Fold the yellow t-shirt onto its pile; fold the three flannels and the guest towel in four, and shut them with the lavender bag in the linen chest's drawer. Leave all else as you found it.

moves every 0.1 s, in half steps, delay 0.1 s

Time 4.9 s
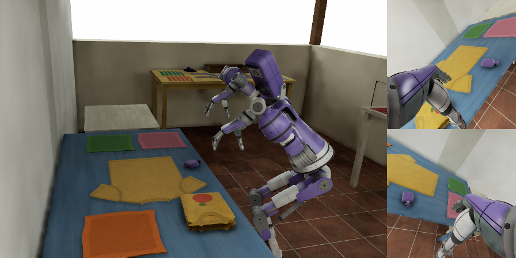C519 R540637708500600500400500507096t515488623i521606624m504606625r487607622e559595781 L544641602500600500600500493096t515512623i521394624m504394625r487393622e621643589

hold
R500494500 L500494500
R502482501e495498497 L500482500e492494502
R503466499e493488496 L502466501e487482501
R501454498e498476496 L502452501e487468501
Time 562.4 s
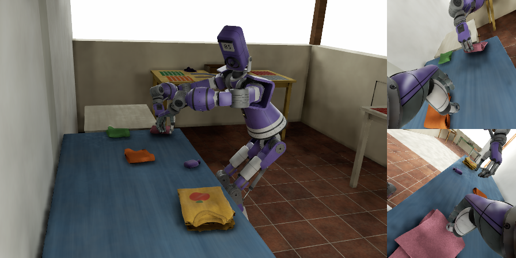C519 R460674763499600504526505403001t517542623i521558626m503558625r488551622e495634841 L473656691500600500573500431036t514479624i521428625m504428626r487427621e560600659

R508478474494500498500
R508480474494500498500r500499500
R506484480t500525488m501492497
R503490485498500499500
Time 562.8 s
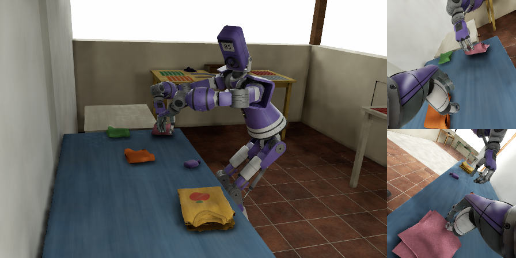C519 R461670758500600501526501403000t519543622i526557626m503555624r488551622e495634839 L473656691500600500573500431036t514479624i521428625m504428626r487427621e560600659

R500494493
Rt500525487r500499500
Ri493480491m501492496
hold
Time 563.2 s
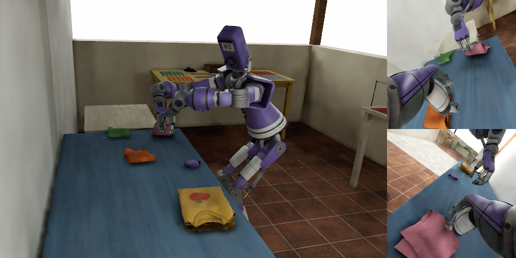C519 R462669757500600500526500403000t517543623i523558626m504554625r488550622e494633837 L473656691500600500573500431036t514479624i521428625m504428626r487427621e560600659

Ri497479491
hold
hold
hold
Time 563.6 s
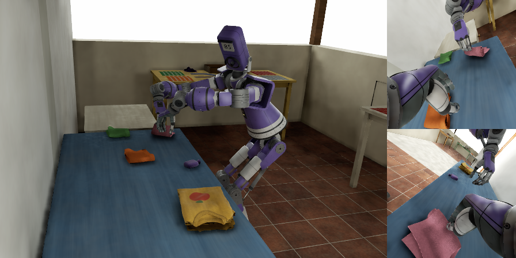C519 R462669757500600500526500403000t516543623i517559626m503553624r488549622e494634837 L473656691500600500573500431036t514479624i521428625m504428626r487427621e560600659

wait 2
R503502495 L501500498
R504506491 L502500494
R506510484 L502500489
R505512482 L503500488502500501500
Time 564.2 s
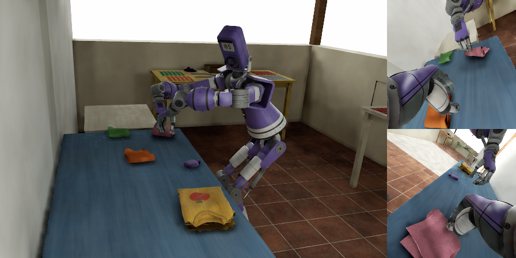C519 R462670755500600500526500403000t516543623i517559626m503553624r488549622e494634837 L473656690500600500573500431036t514479624i521428625m504428626r487427621e560600659

R506514477 L504500486
R507516476499500502500 L506500484e508496496
R508518474 L505500482
R508518474 L505500482
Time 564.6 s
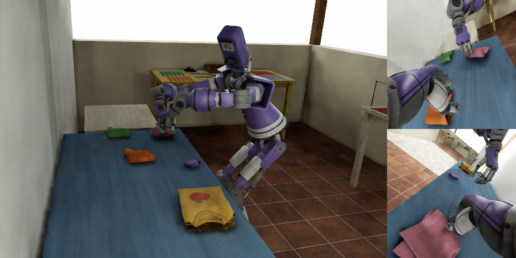C519 R463673750499600500526500403000t516543623i517559626m503553624r488549622e494636833 L474656686500600500573501431036t514479624i521428625m504428626r487427621e562600659

R508518474 L505500482
R508516474 L504500483
R506516473 L504500483
R508518469 L507500483
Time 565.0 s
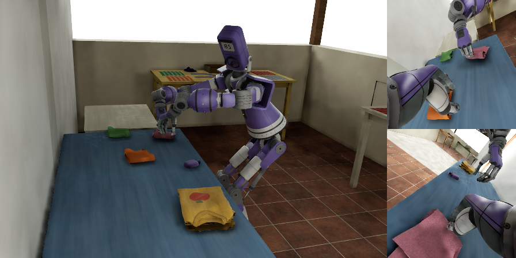C519 R465677744500600500526500403000t516543623i517559626m503553624r488549622e495637828 L475656683500600500573501431036t514479624i521428625m504428626r487427621e563601658

R507518471e498502482 L505500482
R508518477 L505500482
R502518489 L505500482
R501520498 L504498483
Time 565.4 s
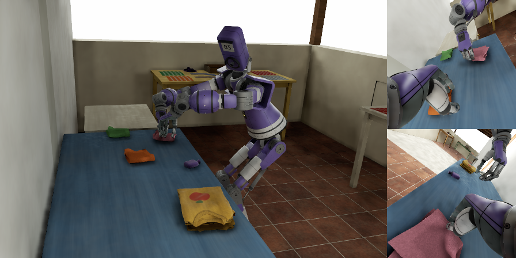C519 R466681739499600500526500403000t516543623i517559626m503553624r488549622e494638825 L476656679500600500573501431036t514479624i521428625m504428626r487427621e564602657

R499520504 L504500486
R498514506 L503500488e504492498
R497508505 Le501494503
hold
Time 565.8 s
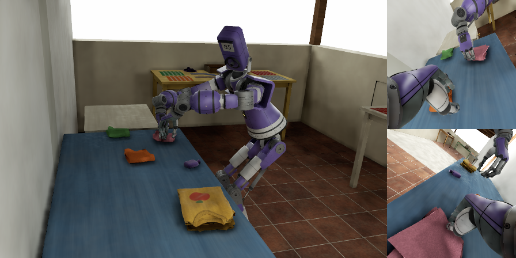C519 R466684740499600500526500403000t516543623i517559626m503553624r488549622e495639825 L477656676499600500573501431036t514479624i521428625m504428626r487427621e565601657

hold
R502504501
Rt503525488m501494497
R502502501t501515493i503485494m501500499r499505501
Rt500495500i503500498m501510501r499515501
R500502500t498482502i503510499m501516501r500518500
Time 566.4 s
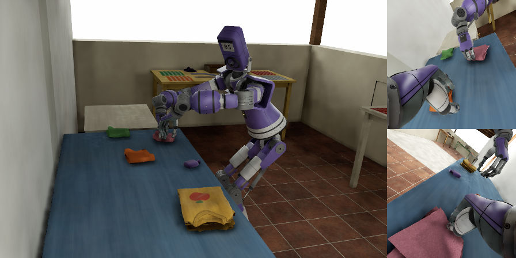C519 R466684740499600500526500403000t517543623i519559626m504554624r487552622e495639825 L476656676500600500573501431036t514479624i521428625m504428626r487427621e565601657

Rt497478502i502512499m500516501r501513499
R501500498t498479501i502513500r501509499
R501498498t499486500i501505500
R499498497t500491500i500500501
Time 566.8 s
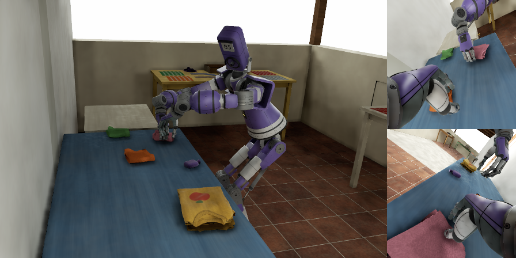C519 R466684740499600500526500403031t515524624i521570625m504570625r488568622e495640825 L476656676500600500573501431036t514479624i521428625m504428626r487427621e565601657

R499498497m500499500
Rt500498500
Rt500501500
R500498500501500498500t500503500
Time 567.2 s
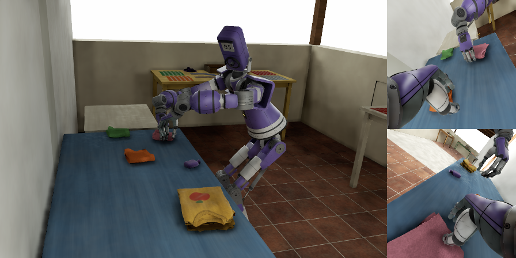C519 R466683740499600500526500403039t515517624i521571626m504570625r488571621e495639825 L476656676500600500573501431036t514479624i521428625m504428626r487427621e565601657

Rt500504500
R500498500t500505500
R500498500
R500496500t500503500
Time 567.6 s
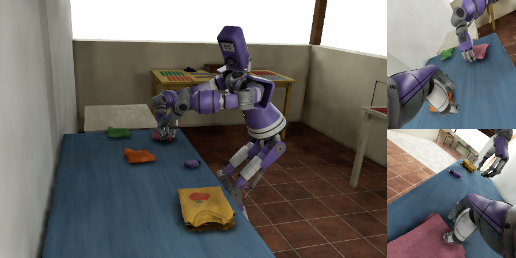C519 R466683740500600501526501403034t515521624i521570626m504570625r488571621e495639824 L476656676500600500573501431036t514479624i521428625m504428626r487427621e565601657

R500494500
R499490502500502500500
R499484504
R501466510500506500500
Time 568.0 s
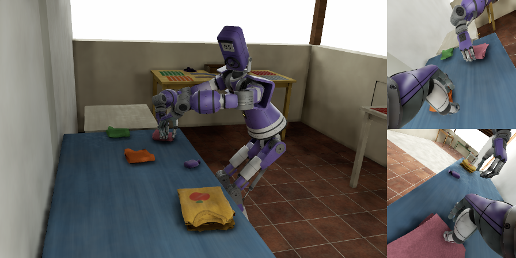C519 R466681740500600501525501403032t515523624i521570626m504570625r488571621e495639824 L476656676500600500573501431036t514479624i521428625m504428626r487427621e565601657

R503450517498508499500
R503446524500512500500
R502454530500514500500
R502456540500516500500
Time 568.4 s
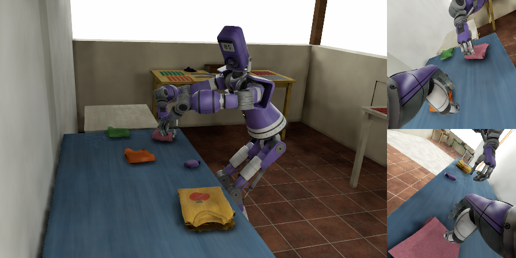C519 R467671745500600500517500401032t515523624i521570626m504570625r488571621e494635831 L476656676500600500573501431036t514479624i521428625m504428626r487427621e565601657

R506462549500520500500
R508466560500524500500
R508468570500528500500e515484579
R509472573501528498500e519482580
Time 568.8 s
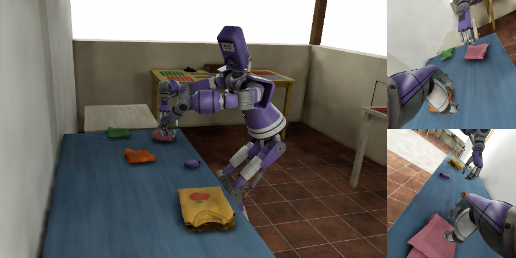C519 R468663757499600500500500400032t515523624i521570626m504570625r488571621e496632846 L476656676500600500573501431036t514479624i521428625m504428626r487427621e565601657

R508476570501526498500
R506484557501522498500
R504488544500516500500
R503494524500508500500
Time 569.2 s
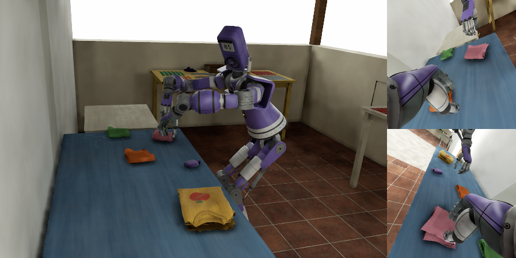C519 R470659770500600500483500401032t515523624i521570626m504570625r488571621e500630859 L476656676500600500573501431036t514479624i521428625m504428626r487427621e565601657

hold
hold
hold
hold
